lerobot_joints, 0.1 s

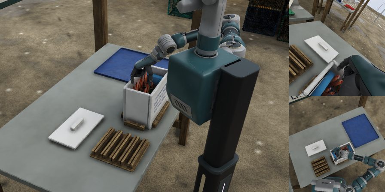R joints 88 53 -102 128 63 -46 44, 426 -24 245, -11 12 -99, 73 68 0, 46, tips 15 5 125, 15 89 125, 7 44 74, -10 40 66, -21 39 60. Torso joints 733. Base. Camera -558 764 1063, 63 -52 -58, -61 -79 4
{"j1.pos": 88.4, "j2.pos": 53.2, "j3.pos": -101.8, "j4.pos": 127.8, "j5.pos": 63.2, "j6.pos": -45.6, "j7.pos": 44.2, "grip.pos": 48, "thumb_x.pos": 15.3, "thumb_y.pos": 4.9, "thumb_z.pos": 124.8, "index_x.pos": 14.9, "index_y.pos": 88.6, "index_z.pos": 125.5, "middle_x.pos": 6.6, "middle_y.pos": 43.7, "middle_z.pos": 73.9, "ring_x.pos": -9.9, "ring_y.pos": 40.2, "ring_z.pos": 65.9, "little_x.pos": -21.3, "little_y.pos": 39.0, "little_z.pos": 59.6, "t1.pos": 732.5, "forward.pos": 0.0, "left.pos": 0.0, "turn_left.pos": 0.0}

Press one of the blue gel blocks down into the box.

{"j1.pos": 85.4, "j2.pos": 51.1, "j3.pos": -99.8, "j4.pos": 132.1, "j5.pos": 50.1, "j6.pos": -54.4, "j7.pos": 63.5, "grip.pos": 48, "thumb_x.pos": 15.3, "thumb_y.pos": 5.4, "thumb_z.pos": 124.8, "index_x.pos": 15.0, "index_y.pos": 88.7, "index_z.pos": 125.5, "middle_x.pos": 6.6, "middle_y.pos": 43.7, "middle_z.pos": 74.0, "ring_x.pos": -10.7, "ring_y.pos": 40.3, "ring_z.pos": 66.0, "little_x.pos": -20.6, "little_y.pos": 39.0, "little_z.pos": 59.6, "t1.pos": 732.6, "forward.pos": 0.1, "left.pos": 0.0, "turn_left.pos": 0.0}
